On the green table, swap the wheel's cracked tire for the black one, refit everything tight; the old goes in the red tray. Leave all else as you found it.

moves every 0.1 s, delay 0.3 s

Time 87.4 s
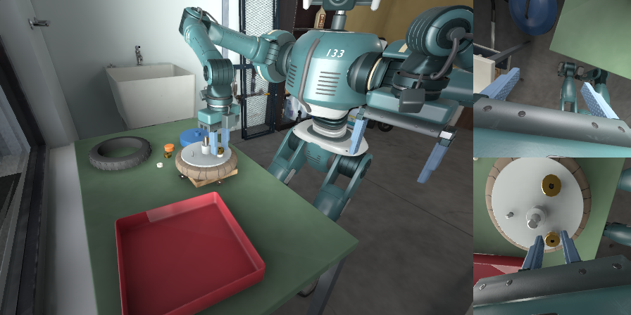C531 R492583397500600500579500562030e468505465 L572557342500600500436500577110e642525333

hold
R500500500500500500493
hold
hold
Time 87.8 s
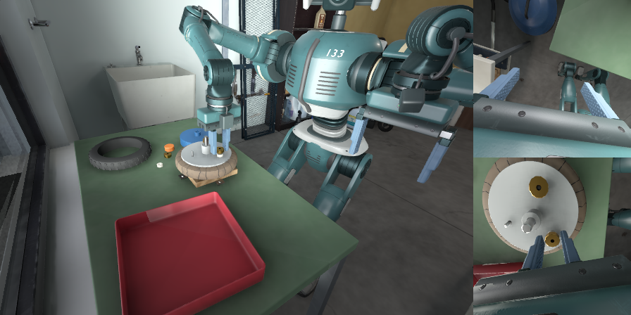C531 R492583397500600500582500557024e468505465 L571557342500600500436500577110e642525333

hold
R500500500500476500493
R500500500500453500504
R500500500500444500500
R500500500500444499500
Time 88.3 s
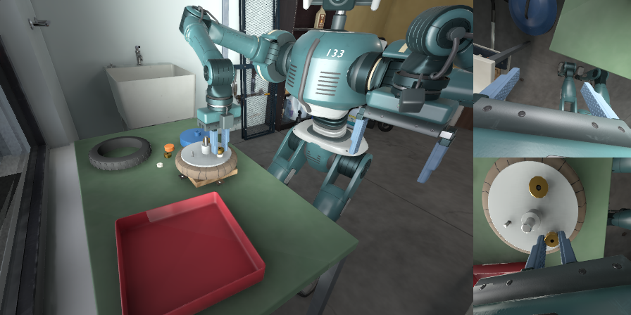C531 R492583397500600500580500560023e468506465 L571557342500600500436500577110e642525333

R500500500500444499500
R500500500500444500500
R500500500500443500500e499504500
R500500500500444500500
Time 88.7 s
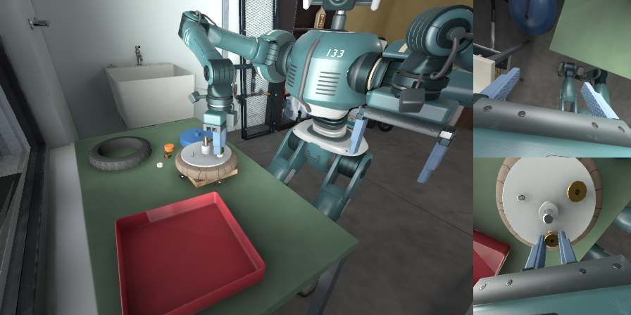C531 R492583397500600500510500599023e466510466 L571557342500600500436500577110e642525333

R500500500500443500500
R500500500501443500500
R500500500501444500500
R500500500500444499500
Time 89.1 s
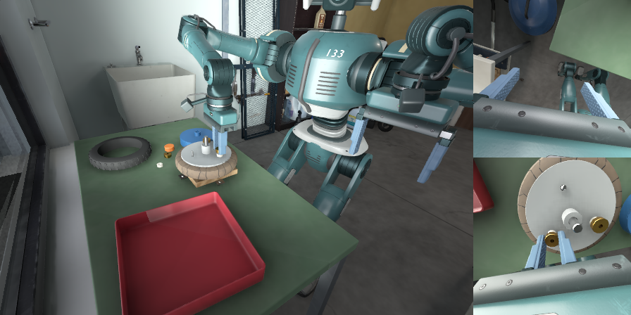C531 R492582397500600500433500575022e465512466 L572557342500600500436500577110e642525333

R500500500500444499500
R500500500500444500500e499503501
R500500500500444500500
R500500500501443499500
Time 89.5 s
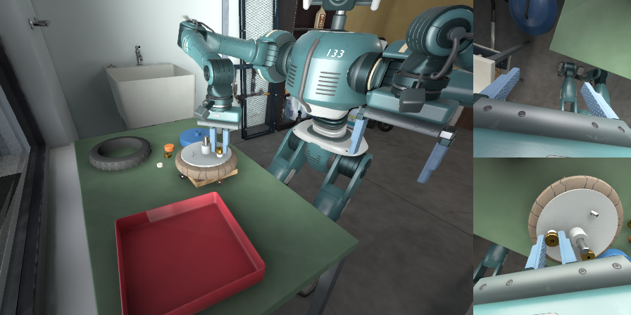C531 R492582397500600500400500501022e464516466 L571557342500600500436500577110e642525333

R500500500501443499500
R500500500500443499500
R500500500500443500500e500502499
R500500500500444500500
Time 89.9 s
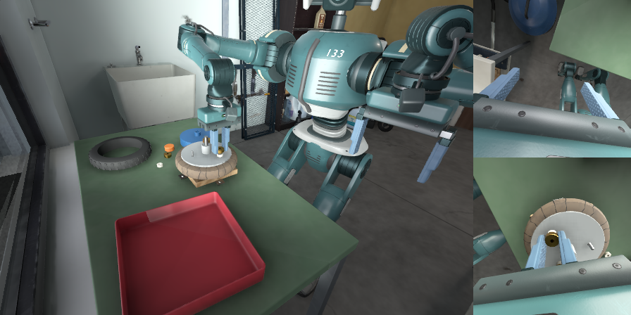C531 R492582397500600500432500427022e464518466 L571557342500600500436500577110e642525333

R500500500500444500500
R500500500501444500500
R500500500501444499500
R500500500501443499500
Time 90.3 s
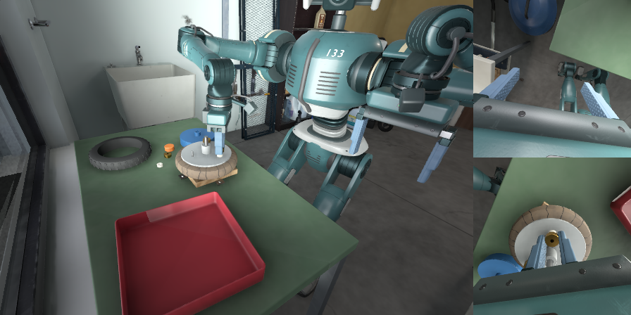C531 R492582397500600500509500400022e464519467 L571557342500600500436500577110e642525333

R500500500500443500500e500501500
R500500500500443500500
R500500500500443500500
R500500500500447500500
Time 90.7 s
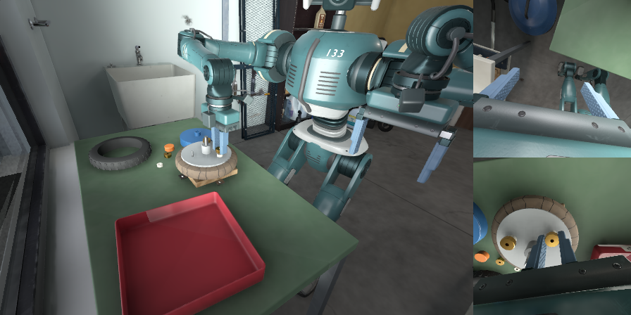C531 R492582397500600500579500439022e463521467 L571557342500600500436500577110e642525333

R500498500500467500500
R500496500500488500500
R500496500500498500500
hold
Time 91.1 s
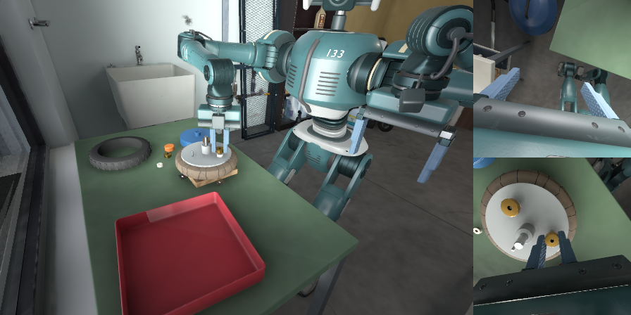C531 R492582398500600500599500512022e463522467 L571557342500600500436500577110e642525333

hold
hold
R500491500
R501483500500502500500
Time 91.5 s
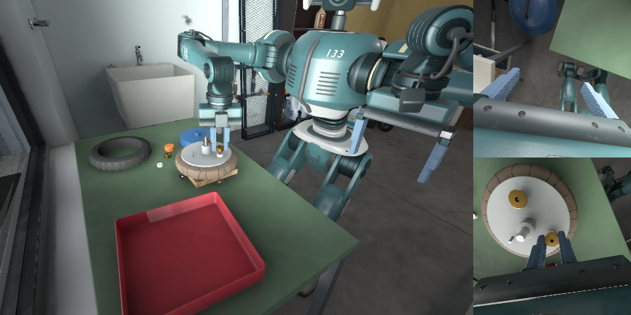C531 R492581398500600500599500517022e463522467 L571557342500600500436500577110e642525333

R508481500500514500500
R517486501500529500500e504486495
R526496503500543500500
R531506504500551500500
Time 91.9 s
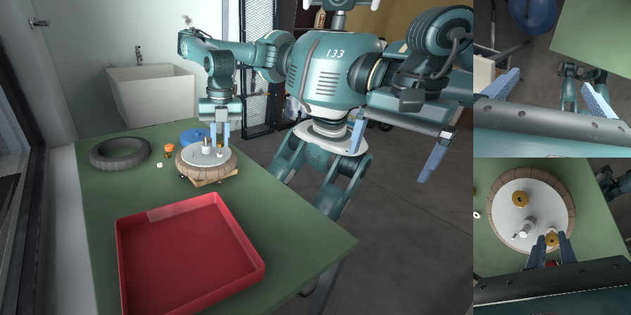C531 R493576398500600500600500508022e464519467 L571557342500600500436500577110e642525333

R533515504500556500500
R532521504500556500500
R532532504500556500500e506505483
R530541504500552500500
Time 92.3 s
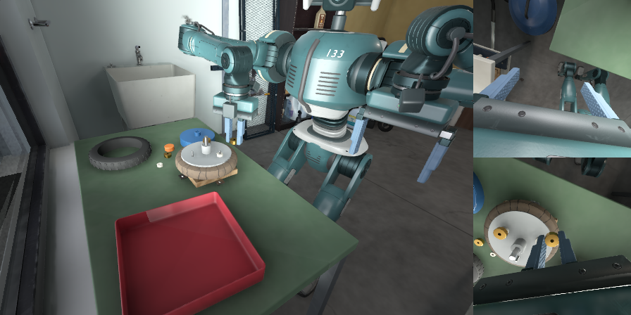C531 R505577399500600500581501442022e466516463 L571557342500600500436500577110e642525333

R521542503499536500500
R510537501499519500500
R503526501
R501515500
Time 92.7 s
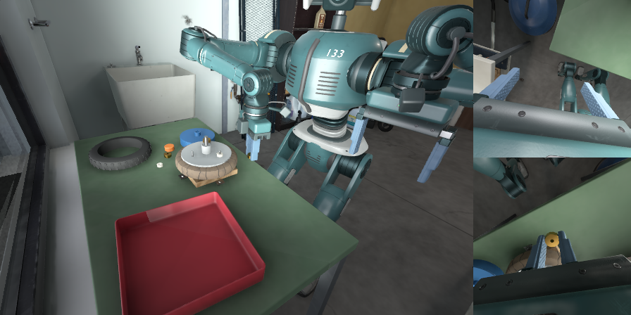C531 R517593401500600500524500403022e468521455 L572557342500600500436500577110e642525333

R500506500
R500501500500500500500
hold
R500500500
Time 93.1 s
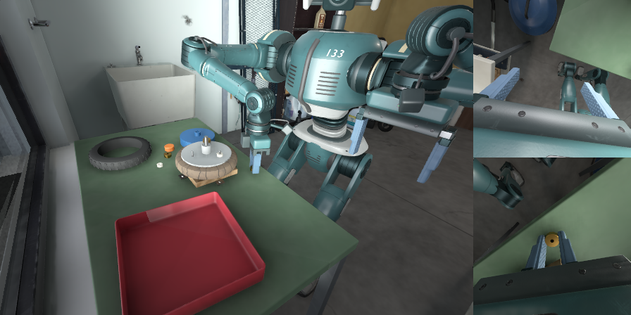C531 R518601401500600500518500402022e469525454 L571557342500600500436500577110e642525333

hold
R500501500
R500502500
hold
hold
R500502500500500500510
R500502500500500500508
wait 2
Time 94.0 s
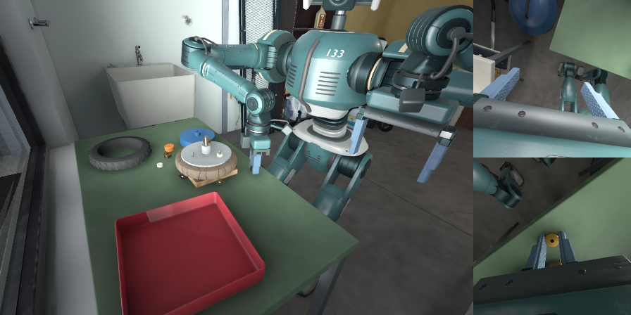C531 R518601401500600500518500402023e469526454 L571557342500600500436500577110e642525333

R500500500
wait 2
R500493500
R500484500
R499470500500501500500
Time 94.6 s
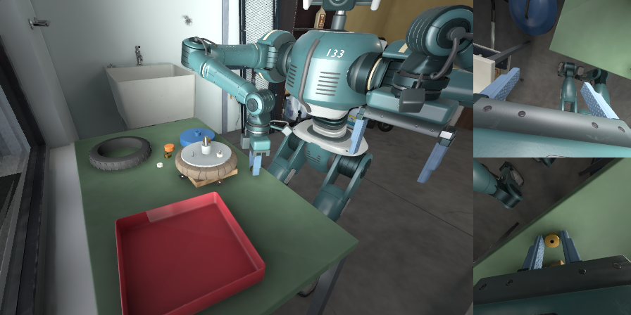C531 R518601401500600500518500402030e469526454 L571557342500600500436500577110e642525333

R497460500500504500496
R489458498500517500500
R480464497500532500500e498479513
R473474497500543500500e497483515
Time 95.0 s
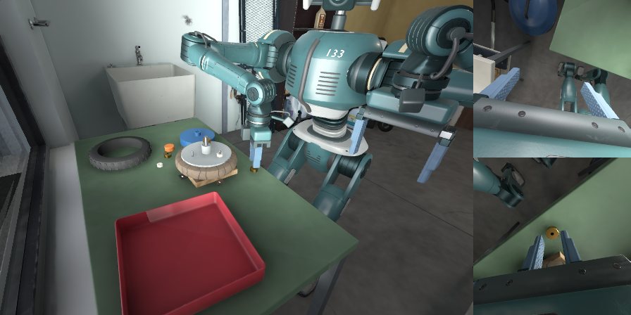C531 R518590401500600500516500401026e468520456 L571557342500600500436500577110e642525333

R471484497500547500500e497486515
R469490497500550500500e497491513
R469493496500550500500e497494512
R469496496500549500500
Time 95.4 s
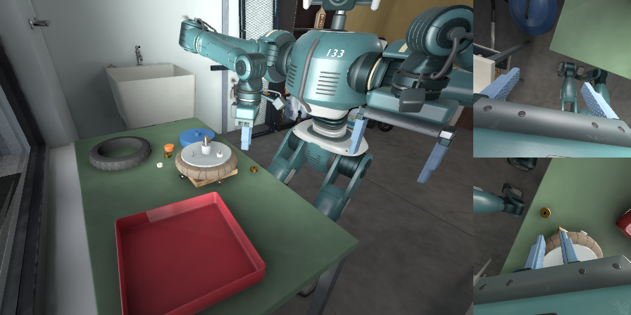C531 R507578400500600500460500409026e467512462 L571557342500600500436500577110e642525333

R472499497500546501500
R480503498500532501500
R488506499500518500500
R495505499500508500500
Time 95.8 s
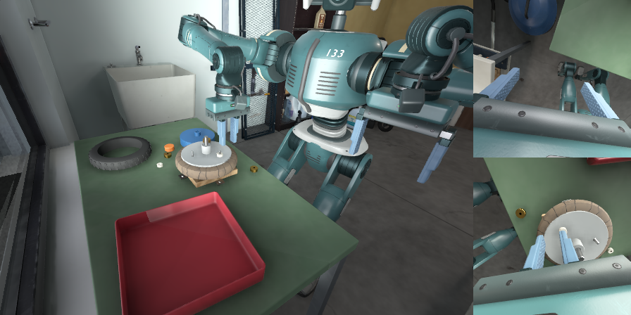C531 R495576398500600500409500458026e466510467 L571557342500600500436500577110e642525333

hold
hold
hold
R501508500
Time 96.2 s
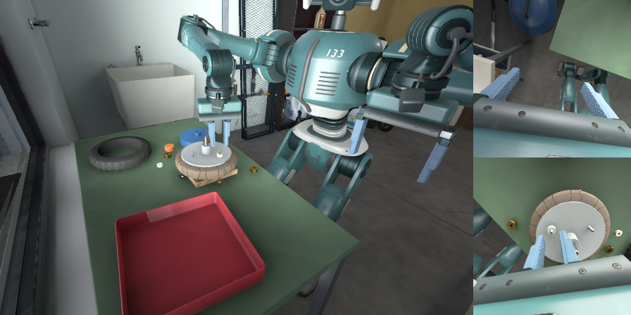C531 R491577397500600500403500474026e465511467 L571557342500600500436500577110e642525333

R501516500
R501519500
R500517500
R501511500
hold
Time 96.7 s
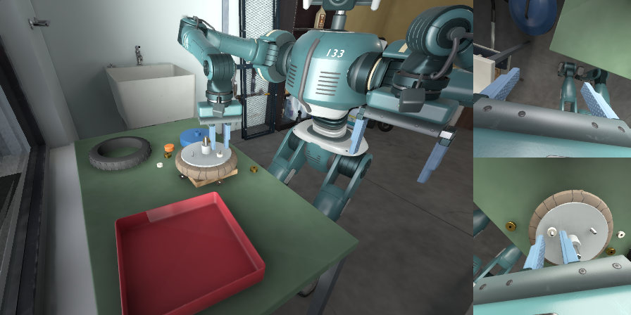C531 R492582397500600500403500474026e465514466 L571557342500600500436500577110e642525333

hold
R499500500500500500496
hold
R500500500500500500496
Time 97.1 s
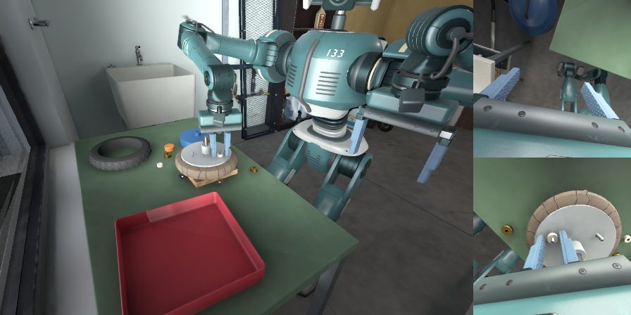C531 R492585397500600500403500474026e465515466 L571557342500600500436500577110e642525333

hold
R500500500500500500496
hold
R500500500500500500496
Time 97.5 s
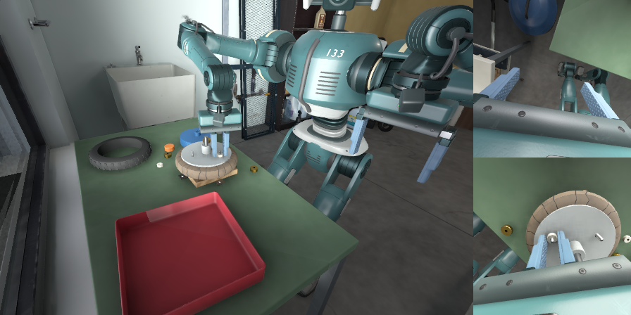C531 R492585397500600500404500474020e465515466 L571557342500600500436500577110e642525333

hold
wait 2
R500493500
R500485500
R498471499500502500500
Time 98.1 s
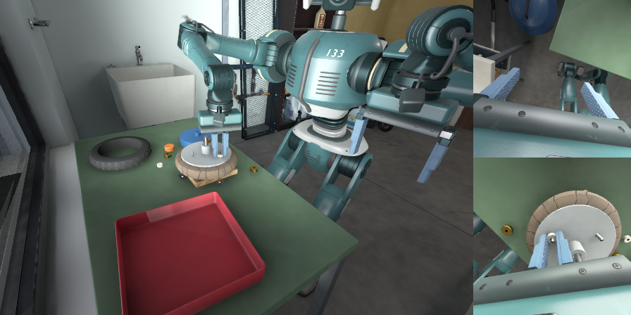C531 R492585397500600500404500474016e465515466 L571557342500600500436500577110e642525333

R493462499500505500500e504480505
R479468498500518500500
R463482496500532500500
R448499494500544500500
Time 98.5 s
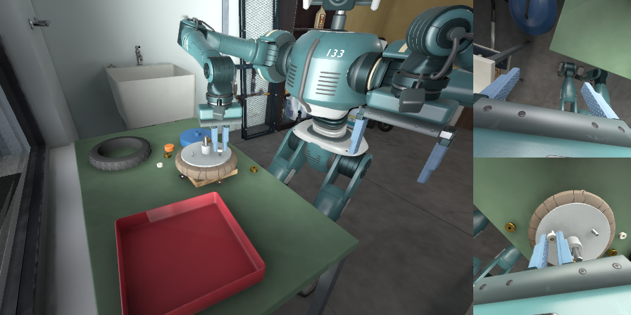C531 R491577397500600500403500476016e466510467 L571557342500600500436500577110e642525333

R441512493500550501500
R440523494500552501500
R444531494500549501500
R451541495500542501500
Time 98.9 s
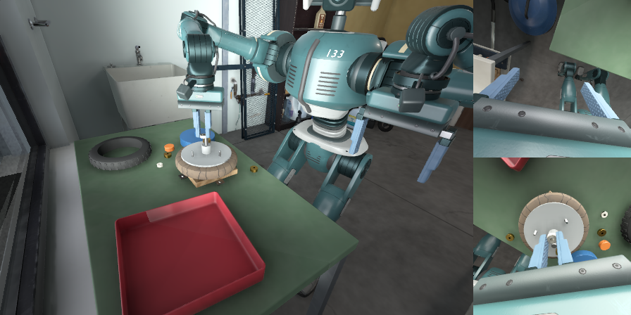C531 R474571395501600500404501527016e465510469 L571557342500600500436500577110e642525333

R461549496500534501500e500525484
R473548497500523501500e502522486
R485539498499513501500e501519490
R494527499500506501500e501515496
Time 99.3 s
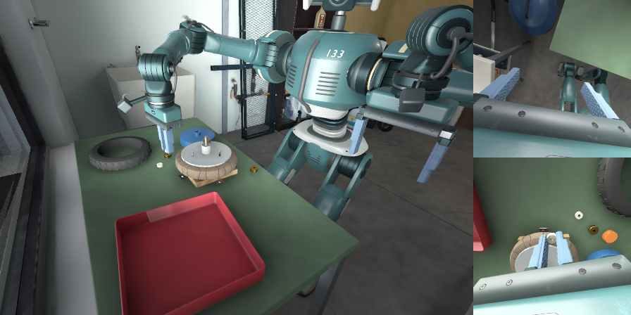C531 R451586392501600500442500581016e465519464 L571557342500600500436500577110e642525333

R498516499
hold
R501502500
hold
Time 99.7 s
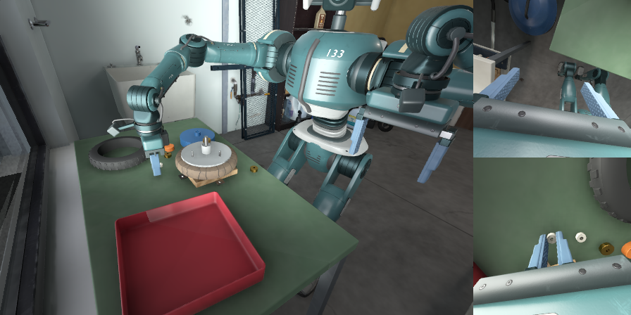C531 R445600392500600500458500591016e465526461 L571557342500600500436500577110e642525333

hold
R500501500500500500510
R500501500500500500509
hold
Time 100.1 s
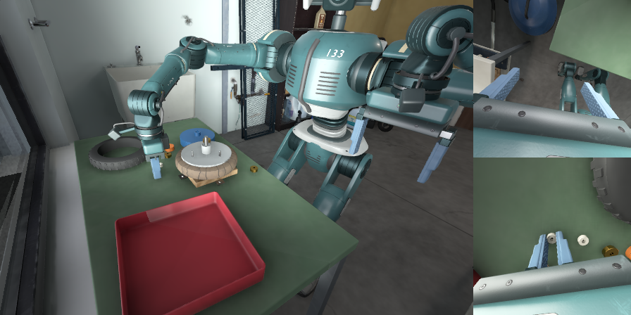C531 R445601391500600500458500591016e465526461 L571557342500600500436500577110e642525333

hold
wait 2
R500492500
R500481500
R501466501500501500500
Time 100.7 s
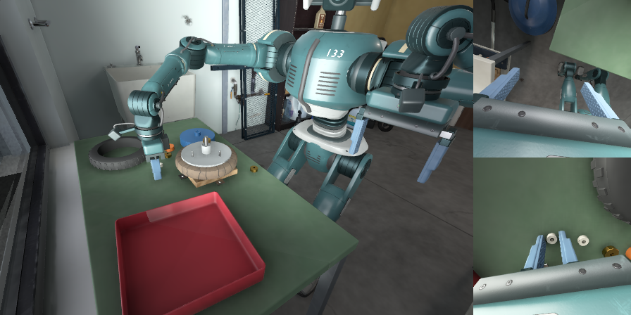C531 R445601391500600500458500591025e465526461 L571557342500600500436500577110e642525333

R505455503500505500508
R517456510500519500500
R531463518500533500500
R540471525500544500500
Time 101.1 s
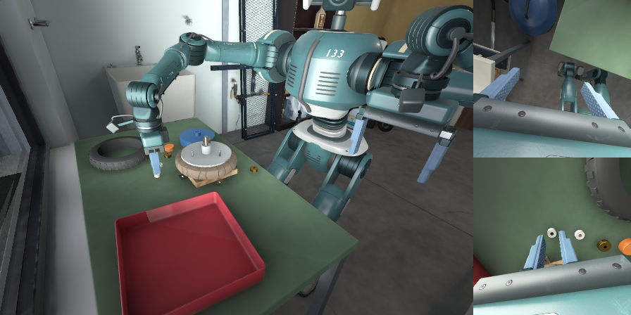C531 R446591392500600500459500591025e465519463 L571557342500600500436500577110e642525333

R545476527500549500500e501471532
R549480529500552500500e504470529
R549484529500552499500e506473525
R541495525500545499500
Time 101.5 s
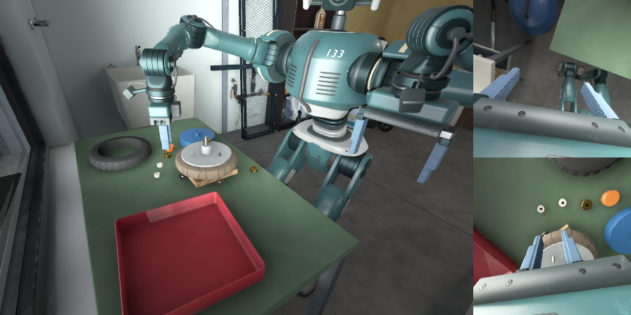C531 R459576400499600500509500600033e464506476 L571557342500600500436500577110e642525333

R530507519500534499500
R518515511501520499500
R507517504
R501513500
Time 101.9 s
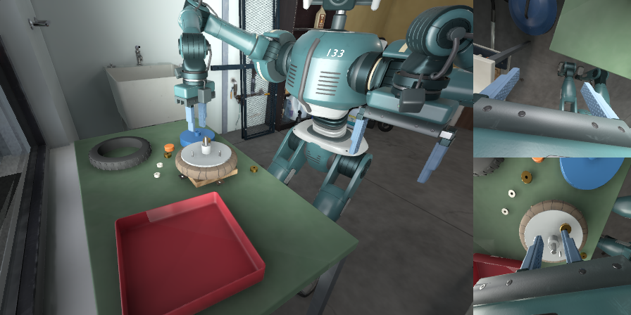C531 R478571412499600499570501571033e466498484 L572557342500600500436500577110e642525333

R500505500500500500500
hold
hold
R500506500500510500500
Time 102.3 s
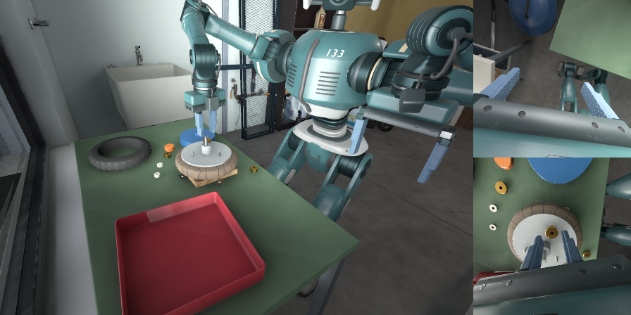C531 R481577413500600500578500563033e466499483 L571557342500600500436500577110e642525333

R499513500500518500500
R500516500500514500500
R500515500500505500493
R500509500
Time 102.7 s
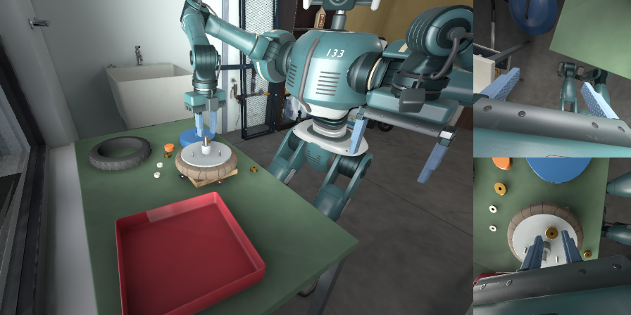C531 R481578414500600500584500555033e465500483 L571557342500600500436500577110e642525333

hold
R500500501500500500493
hold
hold
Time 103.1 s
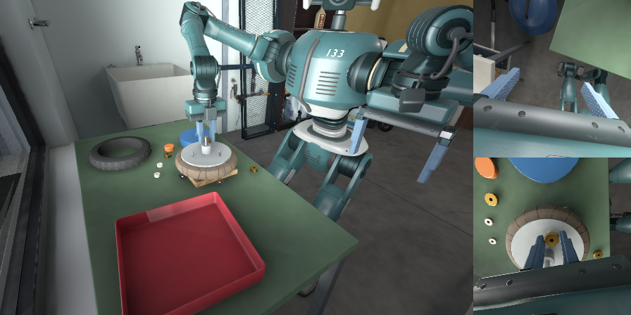C531 R481583413500600500588500548026e465502482 L571557342500600500436500577110e642525333

R500500500
R500500500500500500493
R500500500500500500504
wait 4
R500500500500477500500
R500500500500454500500
R500500500500444499500e498505502
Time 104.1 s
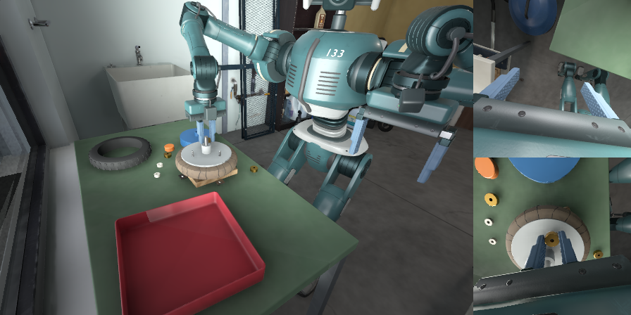C531 R481583414500600500588500548024e465502482 L571557342500600500436500577110e642525333

R500500500500443499500
R500500500500444500500
R500500500500444500500
R500500500500443500500
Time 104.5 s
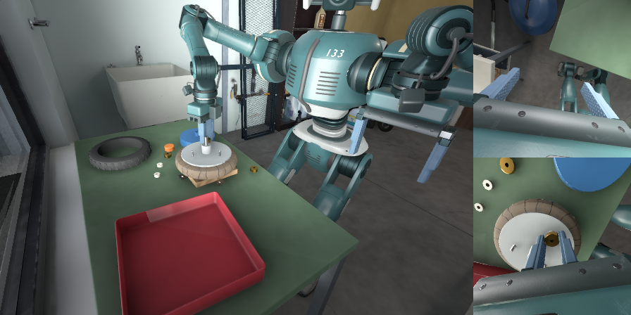C531 R480583414500600500532500595024e464504483 L572557342500600500436500577110e642525333

R500500500500443499500
R500500500501443499500e498505501
R500500500500443500500
R500500500500444500500
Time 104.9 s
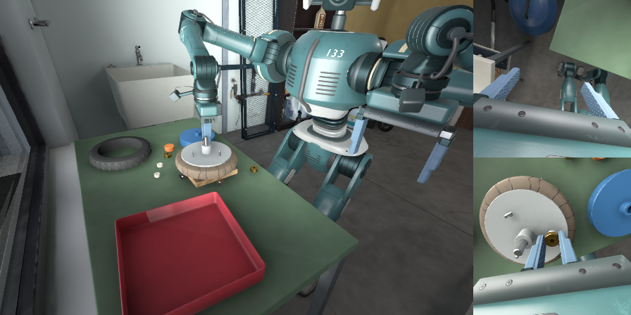C531 R480583414500600500451500587024e462508484 L571557342500600500436500577110e642525333

R501500500500444500500
R501500500500444500500e499504500
R500500500500444499500
R500500500500443499500
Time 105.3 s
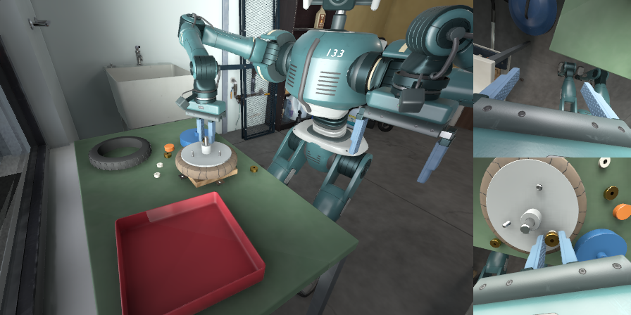C531 R480583414500600500403500522024e462511484 L571557342500600500436500577110e642525333

R500500500500443499500
R500500500500443500500e500503499
R501500500501444500500
R501500500501444499500
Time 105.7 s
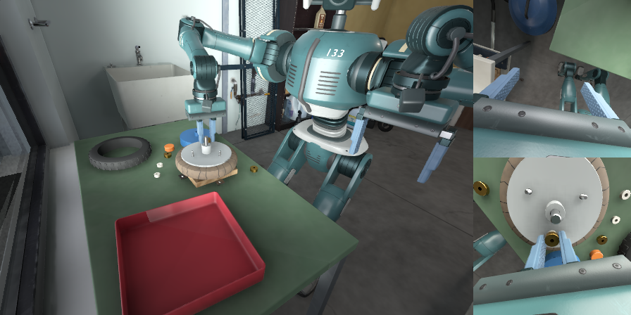C531 R480583414500600500418500443024e461513485 L571557342500600500436500577110e642525333

R500500500500443499500
R500500500500443499500e499504501
R500500500500443500500
R500500500500443500500
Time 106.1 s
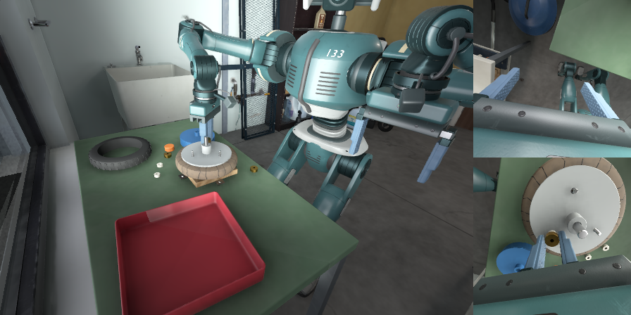C531 R481583414500600500487500401024e461515485 L571557342500600500436500577110e642525333

R500500500500444500500e500502499
R500500500500443500500
R500500500501444500500
R500500500501444500500
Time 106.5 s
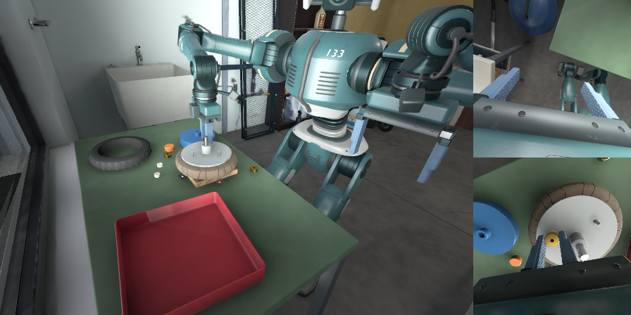C531 R480583414500600500565500424024e460517485 L571557342500600500436500577110e642525333

R500500500500447500510e500502499
R500500500500467500507
R500500500500488500500
hold
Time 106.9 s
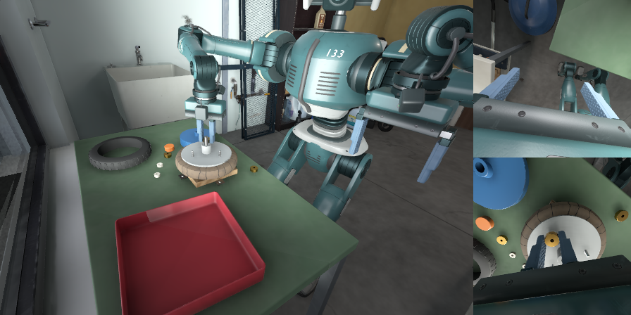C531 R480583414500600500600500496025e460518485 L571557342500600500436500577110e642525333

R500500500500504500500
R500500500500523500500
R500500500500544500500
R500500500500555500500e501495499
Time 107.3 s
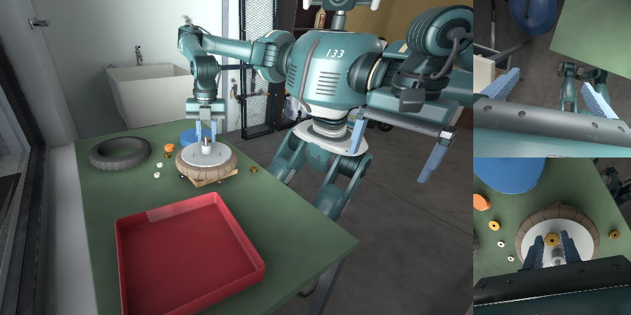C531 R481583414500600500600500504031e460518485 L571557342500600500436500577110e642525333

R500500500500557500500
R500500500500556500500
R500500500500557500500
R500500500500557501500e501494499
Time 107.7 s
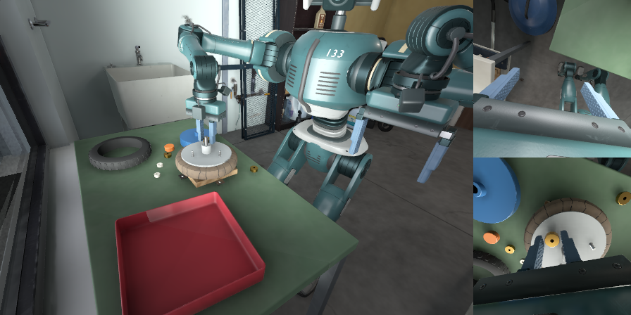C531 R481583414500600500578500437031e460517485 L571557342500600500436500577110e642525333

R500500500500557501500
R500500500500557500500
R500500500500557500500e501495500
R500500500500556500500
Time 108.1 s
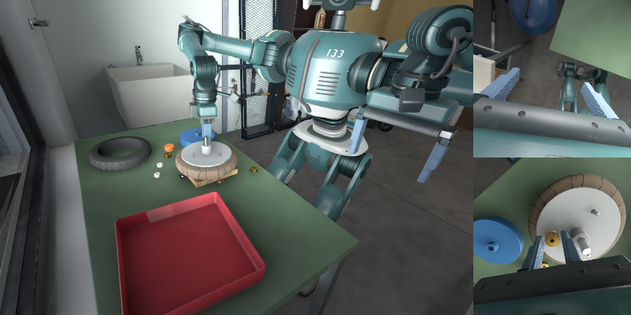C531 R481583414500600500505500400031e461515485 L571557342500600500436500577110e642525333

R500500500500557501500
R500500500500556501500e501494500
R500500500500556501500
R500500500500556500500
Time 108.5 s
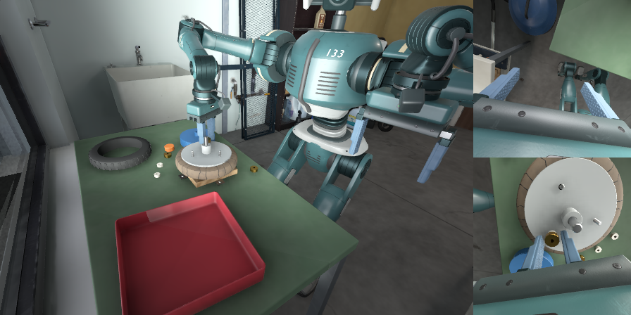C531 R481583414500600500429500429031e461513485 L572557342500600500436500577110e642525333

R500500500500557500500e502493499
R500500500499557501500
R500500500500557501500
R500500500500556500500
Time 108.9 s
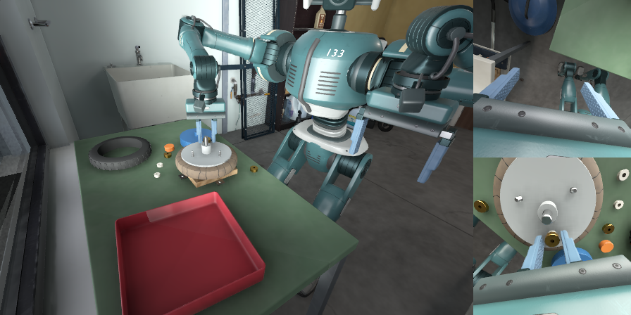C531 R481583414500600500400500505031e462511484 L571557342500600500436500577110e642525333

R500500500500557500500e502493499
R500500500500557501500
R500499500500557501500
R500500500500557500500
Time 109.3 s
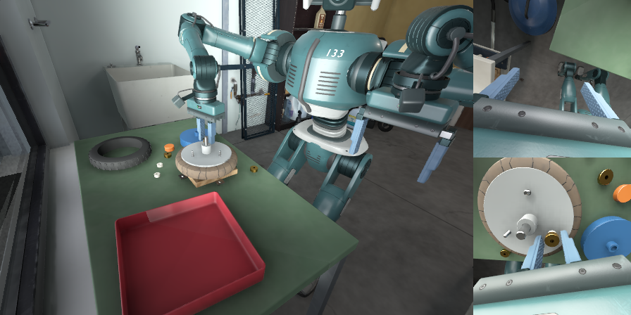C531 R481583414500600500436500577031e462509484 L571557342500600500436500577110e642525333

R500500500500556500500e503491498
R500500500500556500500
R500500500500557501500
R500500500500557501500
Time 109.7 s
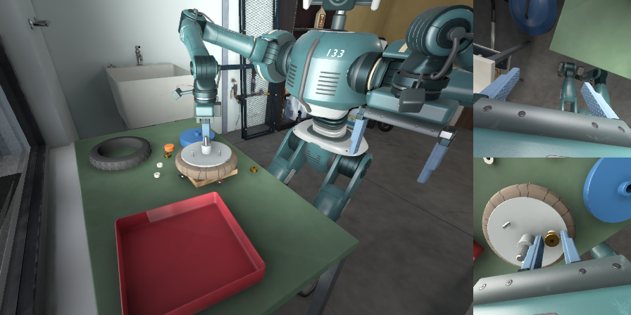C531 R481583414500600500515500599031e463505483 L571557342500600500436500577110e642525333

R500500500500553500500e504491498
R500500500500533500500
R500499500500512500500
R500500500500502500500
